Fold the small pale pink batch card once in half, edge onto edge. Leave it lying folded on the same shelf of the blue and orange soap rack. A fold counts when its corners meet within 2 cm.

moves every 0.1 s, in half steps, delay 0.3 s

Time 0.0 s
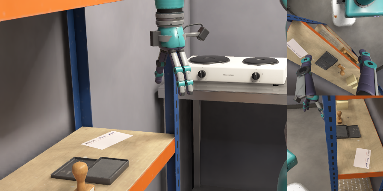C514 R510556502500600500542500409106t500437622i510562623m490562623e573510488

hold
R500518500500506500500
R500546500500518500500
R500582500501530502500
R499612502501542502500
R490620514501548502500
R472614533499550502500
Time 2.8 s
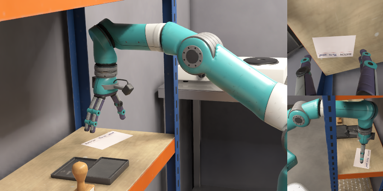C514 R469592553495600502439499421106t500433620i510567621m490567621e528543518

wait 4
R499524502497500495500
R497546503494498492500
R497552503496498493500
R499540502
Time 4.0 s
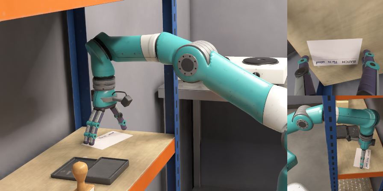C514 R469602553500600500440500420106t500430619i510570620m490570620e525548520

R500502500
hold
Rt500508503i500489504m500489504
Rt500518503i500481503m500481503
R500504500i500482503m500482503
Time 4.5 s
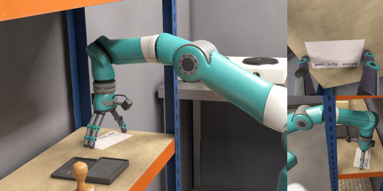C514 R469603553500600500440500420106t500430619i510570620m490570620e525548520

Rt500508503i500484502m500484502
R498506499t500498502i500485501m500485501
Ri500485501m500485501
R499506502i500486501m500486501
R501504504i500485501m500486501
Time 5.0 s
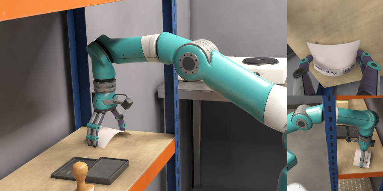C514 R469603553499600500440500420101t500439621i510555622m490555622e525548519

Ri500486501m500486501
R501502502i500487500m500487500
Ri500487500m500487500
R499500502i500488500m500488500
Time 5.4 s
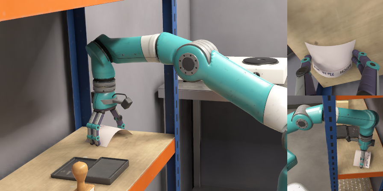C514 R468602553499600499440499420093t500435622i510543623m490543623e525548520

Ri500488500m500488500
R499498502t500501500i500488500m500488500
Ri500488500m500488500
R504498499500498500500t500504501i500499500m500499500
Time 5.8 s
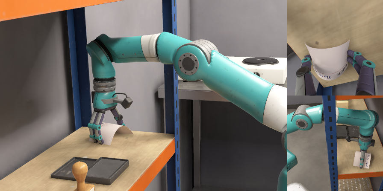C514 R469602553499600500440499420081t500436622i510531623m490531623e525548520

R510498495500494500500t500509502i500498499m500498499
R514496494500492500500t500514503i500496498m500496498
R515498492500492500500t500516502i500490498m500490498
R514500494500492500500t500514501i500490499m500490499
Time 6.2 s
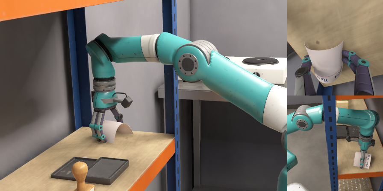C514 R469602553500600500440499420072t500437622i510523623m490523623e526546519

R514500494500490500500t500511500i500491499m500491499
R514500496500490500500t500509499i500491499m500491499
R514500496500492500500t500508499i500492499m500492499
R514500494500492500500t500507499i500492499m500492499
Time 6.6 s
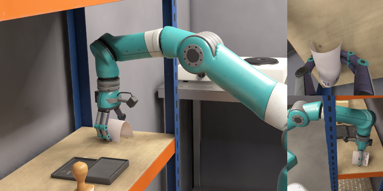C514 R472602552499600500445499416048t500453624i510515622m490515622e529541518

R514498494500492500500t500507499i500493499m500493499
R509500496t500506499i500494499m500494499
Rt500506499i500494499m500494499
Rt500506499i500494499m500494499
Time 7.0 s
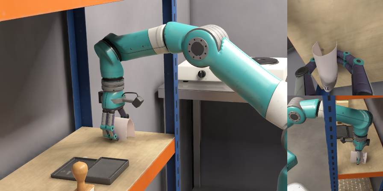C514 R475602551499600500451499413031t500462623i510507621m490507621e532537517

Rt500506499i500494499m500494499
Rt500506499i500494499m500494499
Rt500506499i500494499m500494499
Ri500495500m500495500
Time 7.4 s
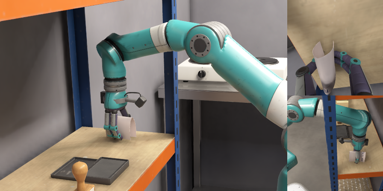C514 R476602551499600500452499412019t500468622i510501620m490501620e532537516

hold
Rt500501500i500499501m500499501
Rt500499500i500501501m500501501
Rt500499501i500503502m500503502
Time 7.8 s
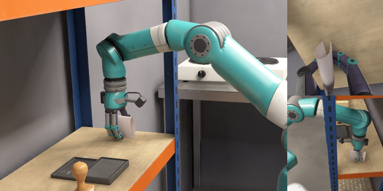C514 R476602551499600500452499412008t500473621i510495620m490495620e532537517

Rt500493501i500518504m500518504
Rt500486501i500538504m500538504
Rt500484500i500539501m500539501
Rt500487499i500536497m500536497
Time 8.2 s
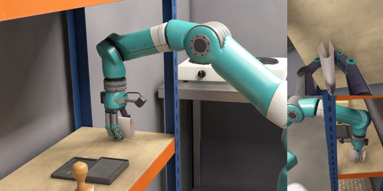C514 R476602551499600500452499412012t500471622i510497622m490497622e532537517

Rt500491499i500528495m500526495
Rt500497500i500514497m500512498
Rt500501501i500503500m500503500
Rt500502500i500498501
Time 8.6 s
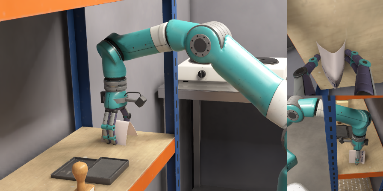C514 R476602551499600500452499412071t500454622i510539624m490539624e532537517

Ri500497501
R500498500m500499500
R500492500m500499500
R500486500t500502500i500498500m500498500
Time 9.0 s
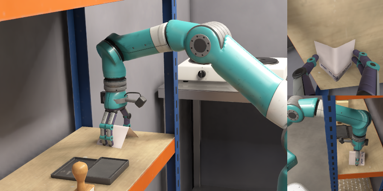C514 R476602551499600500452499412078t500454622i510546623m490546623e532537517

R500480500t500500501i500499500m500499500
R500478500
R500482500498498499500t500499500
R500490500
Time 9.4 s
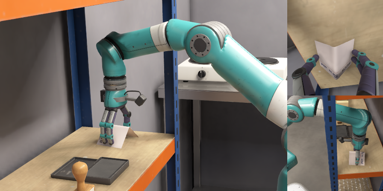C514 R476600551499600500452499412076t500455622i510545623m490545623e532537516

R500496500500500500500
hold
hold
hold
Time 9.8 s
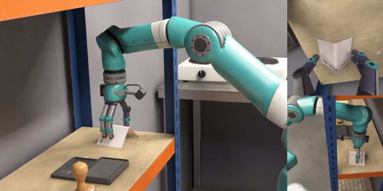C514 R476597551500600499452499412076t500454622i510545623m490545623e532537517

R500504500t500505500i500495500m500495500
R498504499500502500500
R498504499i500495500m500495500
Rt500503500i500495500m500495500
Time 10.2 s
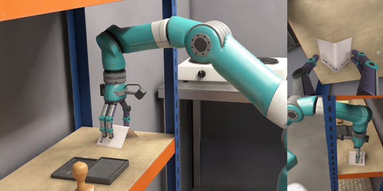C514 R476597551499600499452499412075t500455622i510544623m490544623e532537516

Ri500495500m500495500
Rt500502500i500495500m500495500
Rt500503500i500495500m500495500
Rt500503500i500495500m500495500
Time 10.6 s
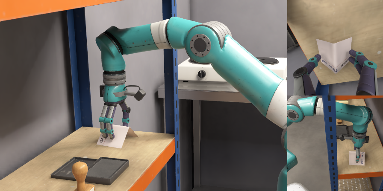C514 R476597550499600499451499413064t500459622i510537623m490538623e532537516

Rt500503500i500495500m500495500
Rt500503500i500495500m500495500
Rt500505500i500495500m500495500
Rt500505500i500495500m500495500
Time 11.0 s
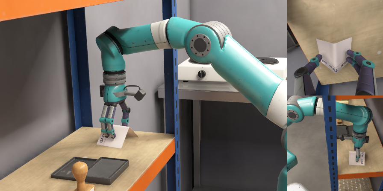C514 R476597550499600499451499413055t500462622i510532623m490532623e532537516

R500498500t500505500i500495500m500495500
Rt500505500i500495500m500495500
R500496500t500505500i500495500m500495500
R500494500t500505500i500495500m500495500
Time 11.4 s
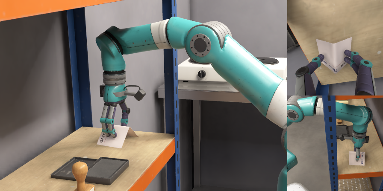C514 R476597550499600499451499413044t500468622i510526623m490527623e532537516

R500494500t500505500i500495500m500495500
R500494500t500505500i500495500m500495500
R500492500t500505500i500495500m500495500
R500492500t500505500i500495500m500495500
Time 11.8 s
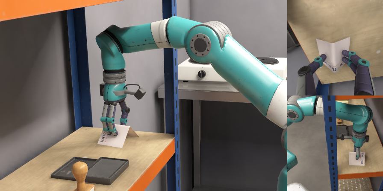C514 R476596550499600499451499413034t500473622i510521623m490521623e532537516

R500492500t500505500i500495500m500495500
R500494500t500505500i500495500m500495500
R500494500t500505500i500495500m500495500
R500492500t500505500i500495500m500495500
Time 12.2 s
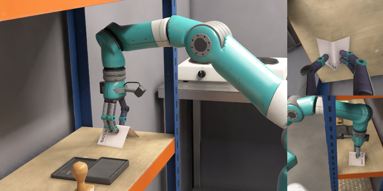C514 R476595550499600499451499413022t500479622i510516623m490516623e532537516

R500490500t500505500i500495500m500495500
R500492500t500505500i500495500m500495500
R500494500t500505500i500494500m500495500
Rt500505500i500494500m500494500
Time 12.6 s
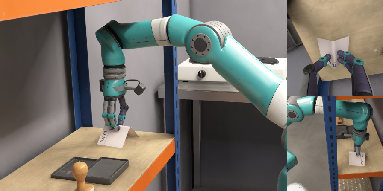C514 R476593550499600499451499413011t500485622i510510623m490510623e532537516

Rt500505500
Rt500505500i500497500m500496500
Rt500505500i500495500m500494500
Rt500506500
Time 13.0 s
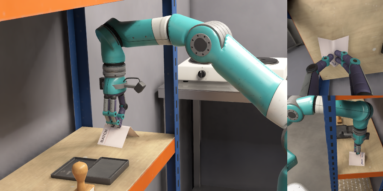C514 R476592550499600499451499413000t500491622i510504624m490504624e532537516

Rt500506499
Rt500505499i500497499
Rt500505497i500494497m500495497
Rt500508496i500491496m500492496
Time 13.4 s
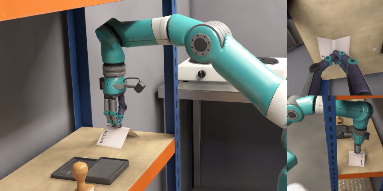C514 R476592550499600499451499413000t500495623i510502625m490501624e532537516

Rt500509495i500491496m500492496
Rt500496500i500505501m500506501
Rt500471503i500526503m500526503
Rt500459502i500546501m500546501
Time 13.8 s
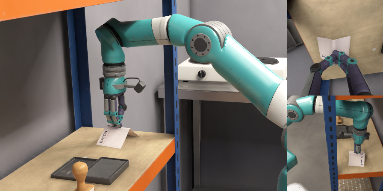C514 R476592550499600499451499413000t500496622i510499624m490499624e532537516

Rt500459499
Ri500530496m500530496
hold
hold
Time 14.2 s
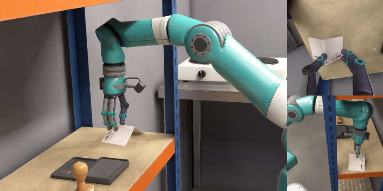C514 R476592550499600499451499413061t500460625i510536627m490536627e532537516

Rt500498499
hold
Ri500501500m500501500
hold
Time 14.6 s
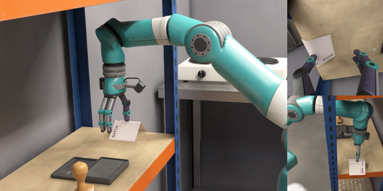C514 R476592550499600499451499413088t500448623i510550623m490550623e532537516

R500502500
R500508500
R500514500
R500518500
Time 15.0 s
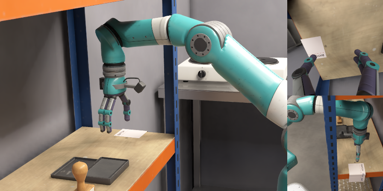C514 R476592550499600499451499413089t500448622i510551623m490551623e532537516

R499520502
R500520500
R500520500
R500516500
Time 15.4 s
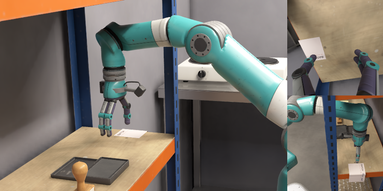C514 R476596551499600499451499413089t500448622i510552623m490552623e532537516

R500516500
R500512500
R500508500
hold
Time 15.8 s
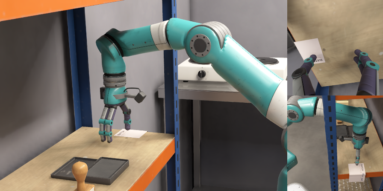C514 R476600551499600499451499413089t500448622i510552623m490552623e532537517

hold
R500500500
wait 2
R502502501495500503500
R501506502493500504500
R503508503491500504500
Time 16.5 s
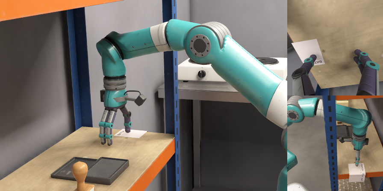C514 R476601551499600499451499413089t500448622i510552623m490552623e532537517

R501506502493500504500
R500506500
hold
R499508498
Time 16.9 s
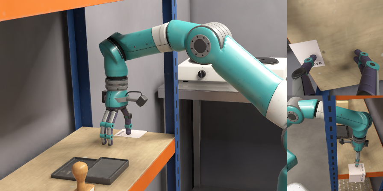C514 R476601551497600494452493413090t500448622i510552623m490552623e532538518

R498508493
R496506491t500501501
R495506488
R496506486t500504501
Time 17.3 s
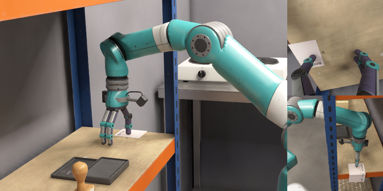C514 R476602550496600495452494413091t500446621i510552623m490552623e532537518

R496506486t500506502
R496506491t500507502
Rt500508502
Rt500510502
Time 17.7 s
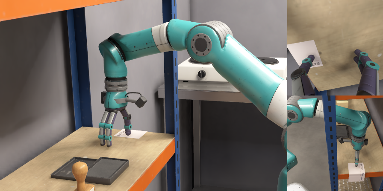C514 R475602548496600495452494413094t500443621i510552623m490552623e532537517

Rt500511502
Rt500512502
R496506493t500513502
R495506488t500512502
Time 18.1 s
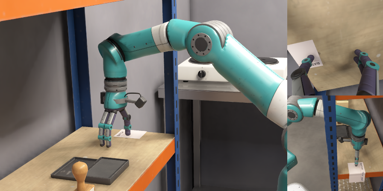C514 R475602548496600495452494413094t500443621i510552623m490552623e532537517

R493508488t500511502
R494508486
R494508486
R496508486
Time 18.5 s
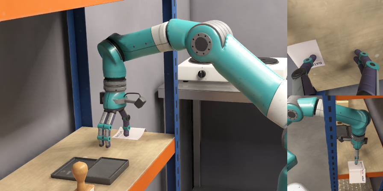C514 R474601547496600495452494413089t500448622i510552623m490552623e532536516

R496508491
Rt500507501
hold
Rt500506501
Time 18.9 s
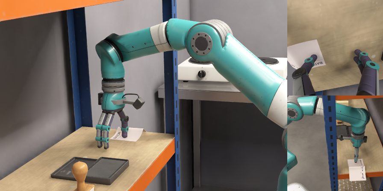C514 R474601545497600495452494413088t500449622i510552623m490552623e532536515

Rt500507500i500496500m500496500
R497508495t500510500i500488500m500488500
R496508491t500509501i500493501m500493501
R496508486t500501500i500498500m500498500
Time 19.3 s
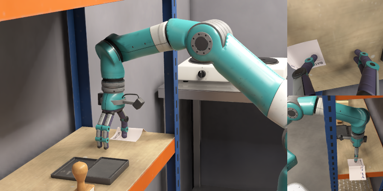C514 R474601544497600495452494413086t500450622i510551623m490551623e532536515

R494508484t500502501i500496500m500496500
R493508481t500503500i500497499
R493506479t500507501i500497500
R492506477t500509501
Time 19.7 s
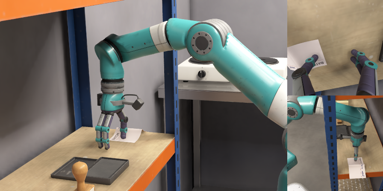C514 R473602542496600495452494413079t500450622i510543624m490543623e532535514

R491506474i500499500
R489506472t500517500i500489499m500490499
R489508472t500505500i500499500m500500499
R489508474t500511500i500493500m500493500
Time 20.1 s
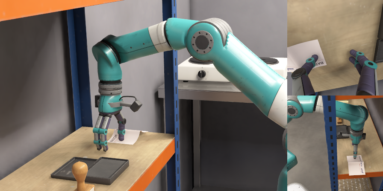C514 R472602538496600495451494413073t500453622i510541623m490540623e532535512

R491508474t500499500i500505500m500505500
R492506479t500501501i500504500
R492506483m500505500
R495504490
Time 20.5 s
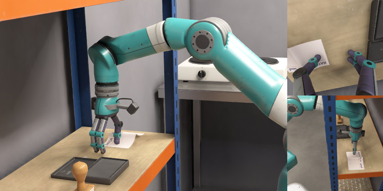C514 R470602533496600495452494413061t500459622i510535623m490535623e531534509

R498502493
R497498495t500504500
R497494495t500504500
R499490498t500503500
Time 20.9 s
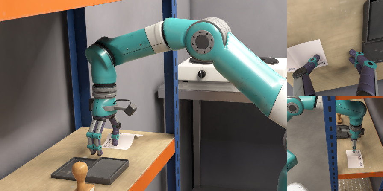C514 R469601531496600494452493413069t500457622i510539623m490540623e531534508

R499488498t500502500
R499482498
R499476496
R499468498
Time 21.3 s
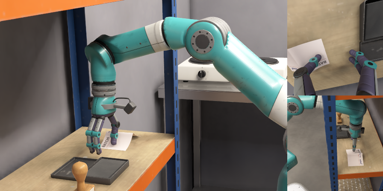C514 R469600531496600494452493413065t500460622i510539623m490540623e531534508

R500466500t500499500
R500466500
R499472502
R500482500t500499500
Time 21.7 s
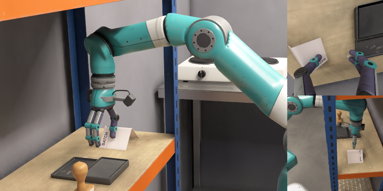C514 R469594530496600493452492413065t500461622i510539623m490540623e531533508

R500494500
hold
hold
R505498510500498500500t500491500i500509500m500508500
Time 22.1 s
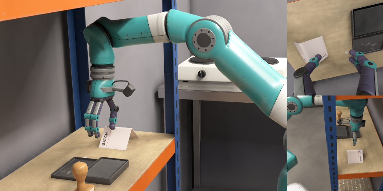C514 R469590530496600493452492413066t500460622i510539623m490540623e531533508

R511496520502494499500t500489500i500510500m500510500
R516496532505490497500
R519502541505486497500t500496500
R523510548505486497500i500502500
R525516551505486497500
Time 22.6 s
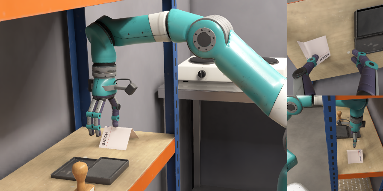C514 R471589534497600495455494411083t500450622i510548623m490548623e532533509

R521524543505490497500
R515528534505492497500
R510530524
R504528514
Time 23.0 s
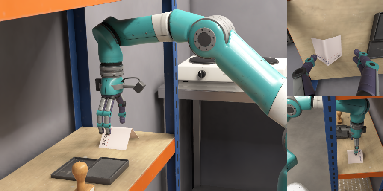C514 R475592544499600498463498407086t500449622i510550623m490549623e533533513

R503524505
R502516501
R500508500
hold
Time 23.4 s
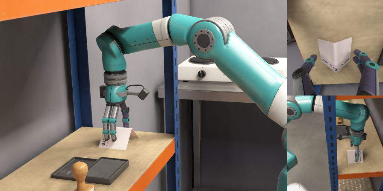C514 R477598547500600499465499406086t500449622i510550623m490549623e533534514

hold
R500500500
hold
hold
R499502498t500506500i500496500m500494500
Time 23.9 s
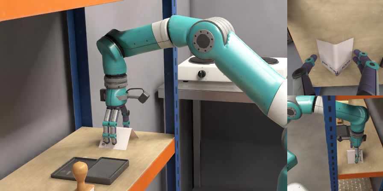C514 R477599547500600499465499406086t500449622i510550623m490549623e533534514

R500504494
Ri500496500
R501502498i500496500m500494500
Ri500495500m500494500
Rt500502500i500495500m500495500
Rt500503500i500495500m500495500
